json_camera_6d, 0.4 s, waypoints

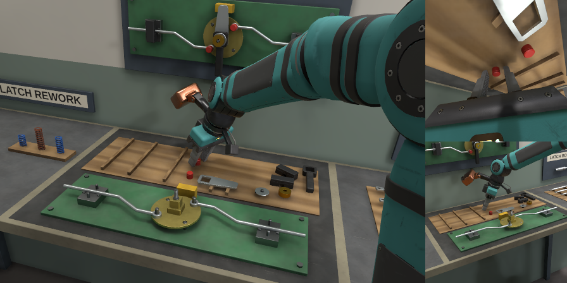R -38 47 930, -35 67 66, -70 28 -66, 33. Camera 480, 5 -89 -45
{"arm": {"position": [-0.038, 0.047, 0.930], "rotation": [0.624, 0.688, -0.370, -0.700, 0.283, -0.656], "gripper": 0.033}}

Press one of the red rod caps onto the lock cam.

{"arm": {"position": [-0.038, 0.046, 0.930], "rotation": [0.624, 0.689, -0.369, -0.700, 0.283, -0.655], "gripper": 0.000}}
